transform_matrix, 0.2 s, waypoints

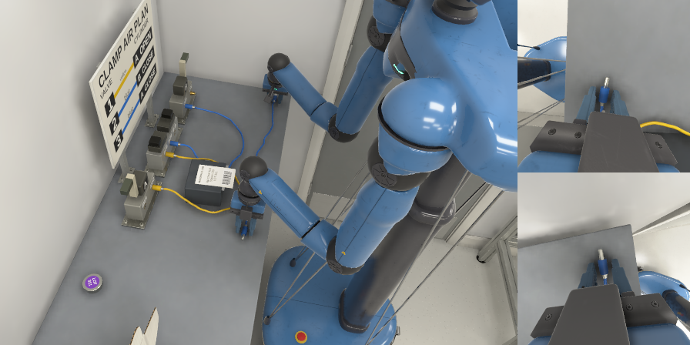R 347 -523 16, 0 -33 -94, -100 1 0, 30. L 354 79 15, 0 21 -98, 100 -3 0, 29. Base. Camera 295 773 1109, 4 -64 -77, -98 -16 8
right matrix: -0.012 -1.000 -0.004 0.347 -0.944 0.012 -0.330 -0.523 0.330 0.000 -0.944 0.016; gripper: 0.030
left matrix: 0.028 1.000 0.004 0.354 0.978 -0.028 0.205 0.079 0.205 -0.002 -0.979 0.015; gripper: 0.029
base: 0.000 0.000 0.000

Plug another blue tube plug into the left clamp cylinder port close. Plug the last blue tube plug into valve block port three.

right matrix: -0.012 -1.000 -0.003 0.347 -0.944 0.012 -0.329 -0.523 0.329 -0.001 -0.944 0.015; gripper: 0.000
left matrix: 0.027 1.000 0.003 0.354 0.978 -0.027 0.207 0.079 0.207 -0.003 -0.978 0.013; gripper: 0.000
